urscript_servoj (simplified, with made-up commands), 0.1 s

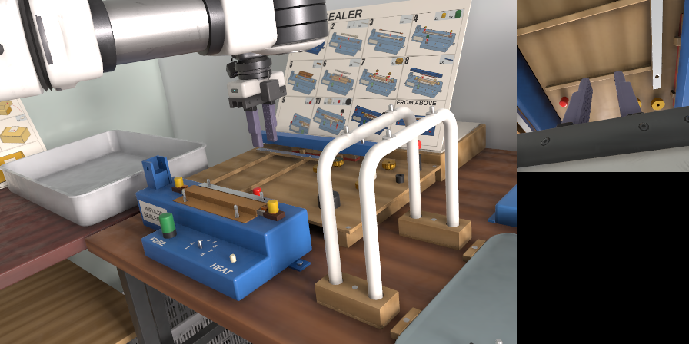R joints 31 88 -92 83 -91 88 -31, 815 101 76, -1 0 -100, 99 -13 -1, 30. Torso joints 661. Base. Camera 113 -473 328, 71 62 -33, 60 -78 -15
servoj([0.5479, 1.5421, -1.6106, 1.4445, -1.5875, 1.5367, -0.5422])
rq_move(186)
set_torso([0.661])
set_base([0.000, 0.000, 0.0000])

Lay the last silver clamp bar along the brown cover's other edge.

servoj([0.4006, 1.5397, -1.6087, 1.1701, -1.5862, 1.5271, -0.6698])
set_base([0.000, 0.000, -0.0001])
